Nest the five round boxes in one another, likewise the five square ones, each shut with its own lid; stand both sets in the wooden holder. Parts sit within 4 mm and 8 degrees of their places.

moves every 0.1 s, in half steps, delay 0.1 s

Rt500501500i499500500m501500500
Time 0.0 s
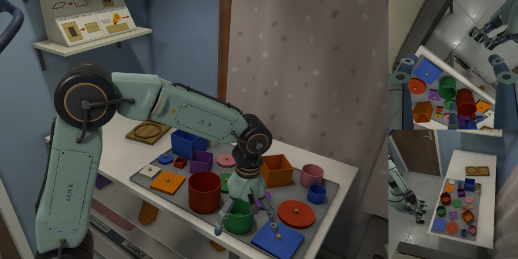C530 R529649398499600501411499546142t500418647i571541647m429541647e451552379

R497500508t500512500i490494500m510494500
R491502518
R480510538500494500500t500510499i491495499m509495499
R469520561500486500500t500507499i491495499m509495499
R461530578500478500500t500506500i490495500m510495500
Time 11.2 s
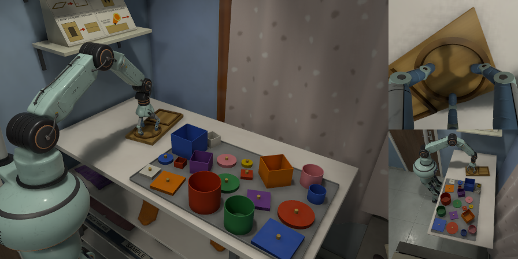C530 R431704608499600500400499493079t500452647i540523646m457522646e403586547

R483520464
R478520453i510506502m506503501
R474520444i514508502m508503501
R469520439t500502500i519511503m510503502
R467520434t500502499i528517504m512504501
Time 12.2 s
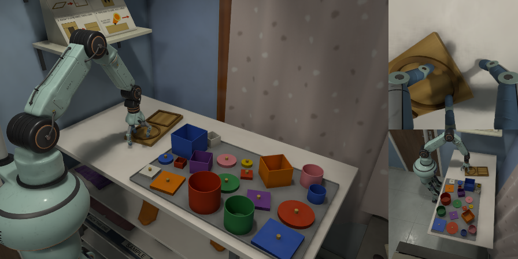C530 R422704589500600503400501493096t500450646i555532647m449517646e400571539

Rt500525495i463479491m535493494
R490518478490500502500t500528494i468482489m540490492
Rt500515497i489493497m529495495
R492516482t500505500i508504504m504505501
R490514483t500501501i515508507m494507504
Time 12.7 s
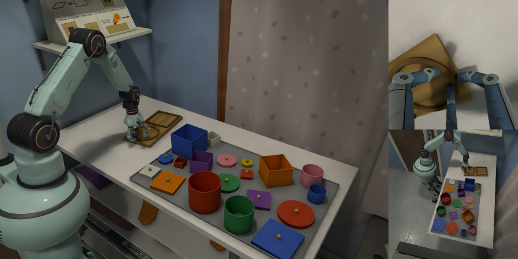C530 R421705586502600502400502492034t500463644i513508638m478507641e399570539

R492506488t500498502i515509505m490509505
R498498492t500492502i516509503m485512505
R503486496t500489502i516510502m482515504
R508474507t500488501i512507501m484515502
R517468527498504501500t500491500m488512500
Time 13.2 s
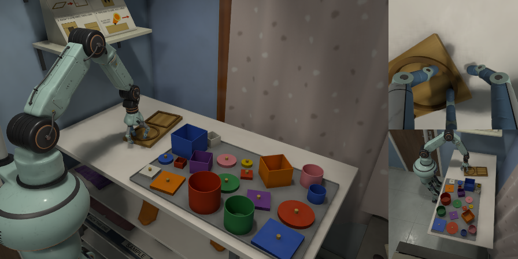C530 R421704586501600500400501491061t500459646i534519646m467511645e399570538

R526472545t500497500m496507500
R533484555m501503500
R533494557500502500500t500501500m503500500
R526500547m502499500
R516500530t500501500
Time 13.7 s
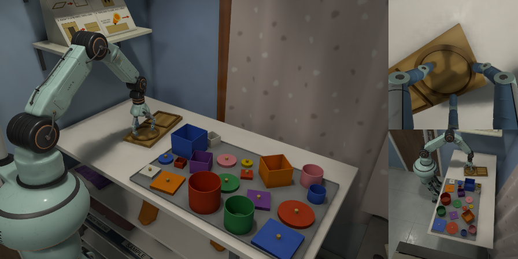C530 R428697598500600499400500494085t500449647i543525647m456526646e401574541

R509500514
R502502504
hold
hold
R496514497
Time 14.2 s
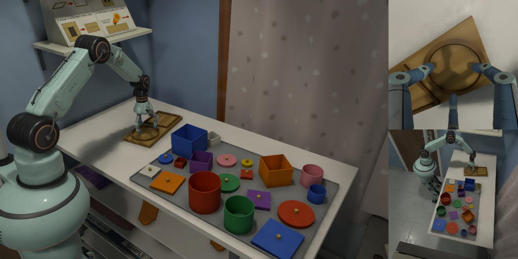C530 R431697602500600499400500494084t500450647i543525647m456525646e402577543

R496526495501502502500
R496530495
R496528497
R496520495
R495510489
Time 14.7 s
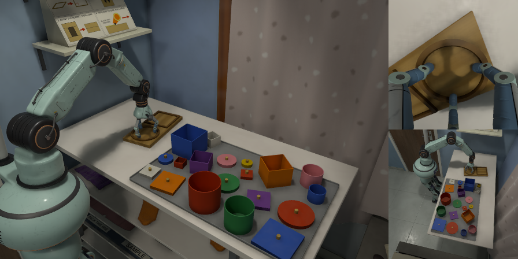C530 R430704601499600500400499495084t500450647i543525647m456525646e403580544

R492504484
R489504476i503501500
R481504465i504502500
R474504450i508504501
R470504441i515509502
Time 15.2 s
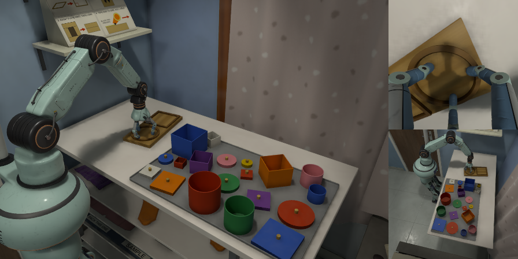C530 R427704596500600500400500495073t500450647i529516644m456525646e402577543

R469506437i524514504
R473510446i530518505
R483504468i514508501
R489504476i499499499
Rt500504500i494496500m507501500
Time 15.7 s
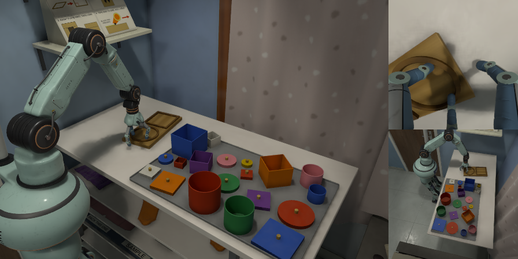C530 R421704585500600501400500494089t500450647i550529647m455521646e400570538

Rt500510499i487493499m514497499
Rt500514498i483491498m519494497
R498502492t500506499i490494499m510499499
R494502487t500498500i497498500m501504501
R490502478t500494501i504502501m495506502
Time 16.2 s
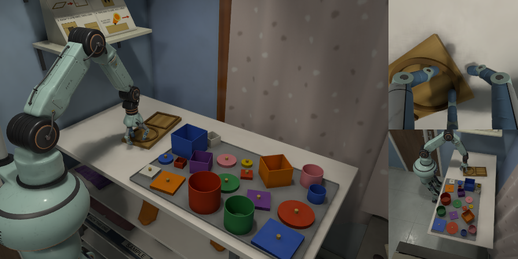C530 R421704583500600500400500495060t500460645i533519645m468515644e399570538

R485502467t500494501i505503501m494507502
R481502460t500495501i505503501m494509502
R479504455t500495500i504502500m494510501
R480504457i503502500
R481504458m495512502
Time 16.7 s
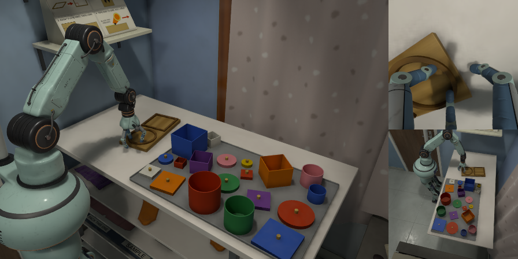C530 R418704578500600501400500494069t500456646i539522647m463512645e398566535

R483504464t500497501i502501500
R488504475t500497501
hold
hold
R495506489t500496500
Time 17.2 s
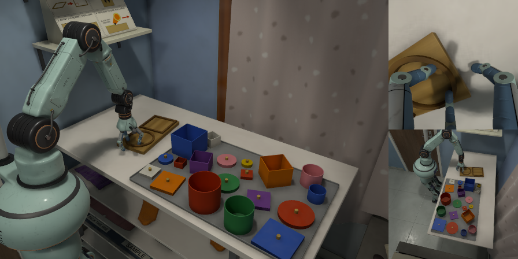C530 R415703572500600501400500494073t500455646i541524647m461512645e397564534

R496504491m496513501
R497492493i501501500
R499478494m495510501
R504466489t500495500i502501500m495509501
R514460482t500495500i504502500m496507500
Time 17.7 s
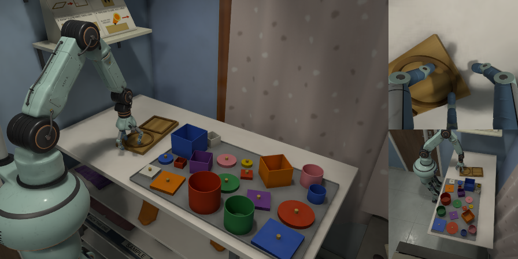C530 R415700571500600500400500495081t500451646i542524647m458521646e397562532

R534456464t500495500i505503500m496505500
R552458445m497504500
R563462431498504501500
R567464427500510500500
R567468427500518500500
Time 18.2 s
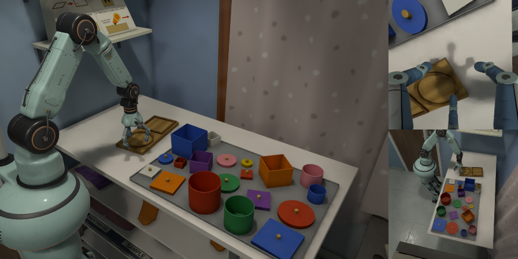C530 R427689557499600500400499497092t500446646i547527647m453527646e399554520

R568470428497522499500
R568474428497524499500
R569476426497526499500
R571478425499528498500
R573482424499530498500
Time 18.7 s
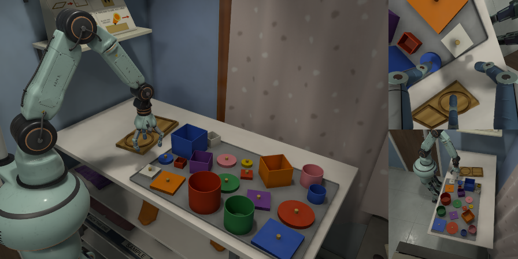C530 R444682539499600500401499517092t500446646i547527647m453527646e404548507

R571484425497532499500
R573486424498534501500
R572488427498532501500
R572490427497532499500
R573492424499534498500
